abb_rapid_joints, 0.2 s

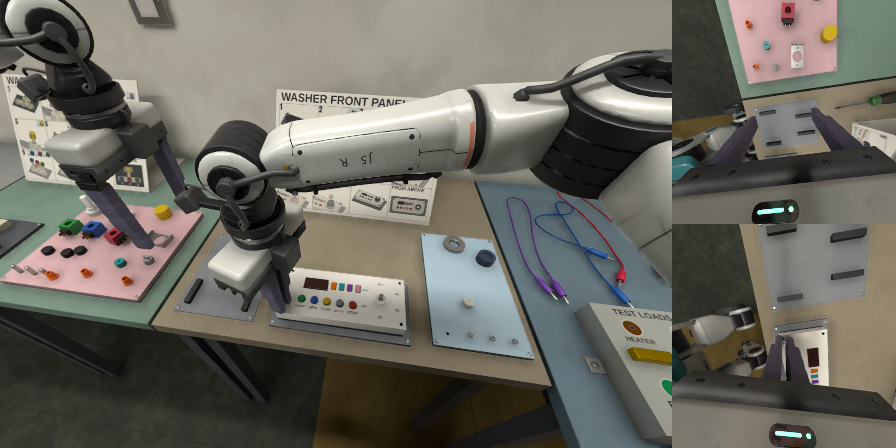R joints 102 -5 -99 88 -78 81 -156, 364 104 59, 0 0 -100, 92 -39 0, 8. L joints 126 53 -120 98 -69 87 -57, 462 305 148, 0 0 -100, 99 -10 0, 101. Torso joints 279. Base. Camera 151 3 451, 71 3 -70, 4 -100 0
T_ROB_R: MoveAbsJ [101.6,-5.1,-98.8,88.3,-78.0,80.6,-155.8], vmax, fine, tool0;
T_ROB_R: g_MoveTo 7.5;
T_ROB_L: MoveAbsJ [126.4,53.2,-120.2,98.4,-69.5,87.3,-57.0], vmax, fine, tool0;
T_ROB_L: g_MoveTo 100.9;
Set_torso [278.7];
Set_base [0.0,0.0,0.0];

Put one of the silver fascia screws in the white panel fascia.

T_ROB_R: MoveAbsJ [101.2,-5.2,-99.2,88.3,-78.5,80.2,-155.7], vmax, fine, tool0;
T_ROB_R: g_MoveTo 0.1;
